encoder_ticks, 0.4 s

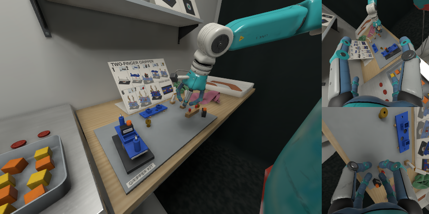R joints 25 88 -40 132 -119 70 -59, 366 -397 1002, 32 -5 -95, 39 -90 18, 27, tips 0 -20 123, 20 0 123, 0 20 123, -20 0 123. L joints 51 42 -16 111 -75 77 -114, 418 92 1265, 0 -89 -46, -100 -1 0, 126, tips 0 73 123, 73 0 123, 0 -73 123, -73 0 123. Torso joints 559. Base. Head -42 28. Camera 144 -61 1181, 66 -59 -47, -67 -74 0
2331,3053,1595,3554,697,2839,1380,27,0,-20,123,20,0,123,0,20,123,-20,0,123,2633,2531,1871,3311,1194,2921,755,126,0,73,123,73,0,123,0,-73,123,-73,0,123,559,0,0,2048,1570,2365

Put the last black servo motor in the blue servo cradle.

2197,3169,1654,3545,669,2747,1734,27,0,-20,123,20,0,123,0,20,123,-20,0,123,2633,2531,1871,3311,1194,2921,755,126,0,73,123,73,0,123,0,-73,123,-73,0,123,559,0,0,2048,1570,2365
